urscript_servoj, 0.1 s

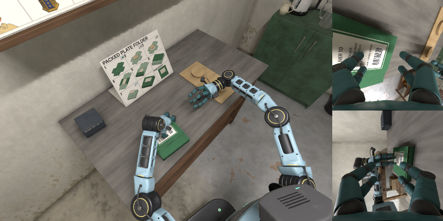R joints 114 31 -138 44 -155 -81 82, 630 -162 977, 9 96 -26, 2 -27 -96, 50, tips 18 -33 131, 19 33 131, -19 33 132, -19 -33 131. L joints 86 16 -59 64 -95 83 -22, 617 1 905, 22 -52 -83, 33 -76 56, 73, tips 19 32 131, 19 -57 127, -19 -57 127, -19 33 131. Torso joints 491. Base. Camera 221 276 1745, 47 -31 -83, -56 -83 0
servoj([1.9842, 0.5411, -2.4039, 0.7690, -2.7113, -1.4183, 1.4335]) # right
rq_move(141) # right
set_thumb([0.018, -0.033, 0.131]) # right
set_index([0.019, 0.033, 0.131]) # right
set_middle([-0.019, 0.033, 0.132]) # right
set_ring([-0.019, -0.033, 0.131]) # right
servoj([1.4950, 0.2756, -1.0323, 1.1119, -1.6543, 1.4418, -0.3857]) # left
rq_move(89) # left
set_thumb([0.019, 0.032, 0.131]) # left
set_index([0.019, -0.057, 0.127]) # left
set_middle([-0.019, -0.057, 0.127]) # left
set_ring([-0.019, 0.033, 0.131]) # left
set_torso([0.491])
set_base([0.000, 0.000, 0.0000])

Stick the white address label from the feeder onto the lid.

servoj([1.9863, 0.5435, -2.4045, 0.7731, -2.7118, -1.4171, 1.4333]) # right
servoj([1.5525, 0.3440, -0.9891, 1.1233, -1.6035, 1.5314, -0.4094]) # left
rq_move(115) # left
set_thumb([0.019, 0.033, 0.131]) # left
set_index([0.019, -0.040, 0.131]) # left
set_middle([-0.019, -0.039, 0.131]) # left
set_base([0.000, 0.000, 0.0002])
